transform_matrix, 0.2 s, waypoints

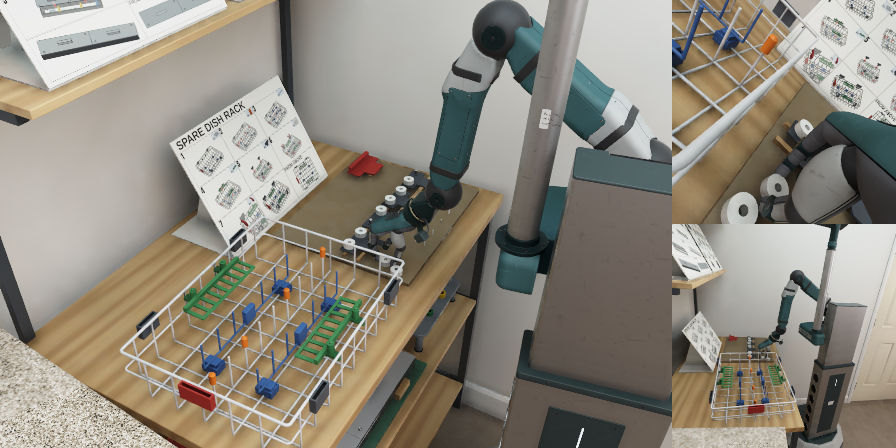R 121 457 28, 0 0 -100, 17 99 0, 12, tips 15 28 125, 15 66 126, 6 44 74. Base. Camera -1062 164 998, 77 27 -58, 33 -94 0
matrix: -0.986 0.166 -0.001 0.121 0.166 0.986 0.001 0.457 0.001 0.001 -1.000 0.028; gripper: 0.012; thumb: 0.015 0.028 0.125; index: 0.015 0.066 0.126; middle: 0.006 0.044 0.074
base: 0.000 0.000 0.000

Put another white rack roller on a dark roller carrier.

matrix: -0.986 0.167 -0.001 0.121 0.167 0.986 -0.001 0.456 0.001 -0.001 -1.000 0.027; gripper: 0.000; thumb: 0.016 0.035 0.123; index: 0.016 0.057 0.123; middle: 0.006 0.044 0.072
